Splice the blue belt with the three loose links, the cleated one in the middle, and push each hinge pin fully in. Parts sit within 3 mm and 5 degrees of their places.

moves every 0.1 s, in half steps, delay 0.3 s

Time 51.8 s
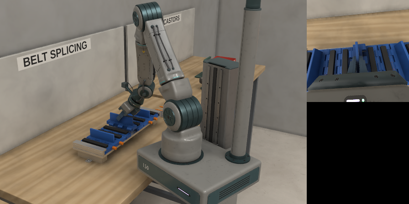C521 R462674644444577531549501587008e499547593

R500512500
R501512499
R501510499
R500510500
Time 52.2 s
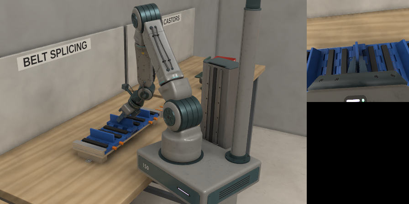C521 R462676644444576531549501587008e497548595

R500508500
hold
hold
hold
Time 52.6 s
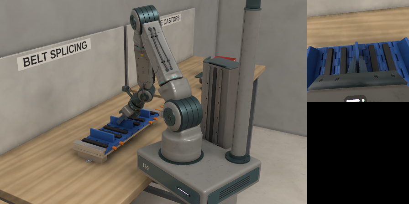C521 R462678644444576531549501587008e496550597

hold
R500500500500500500535
hold
hold
hold
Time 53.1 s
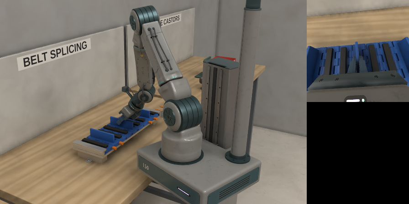C521 R462678644444576531549501587008e496550597

R500488500
R500466500
R501442499
R501424499
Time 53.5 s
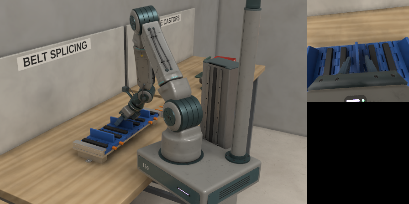C521 R462678644444576531549501587043e496550596

R500424500
R500440500
R500464500
R500484500
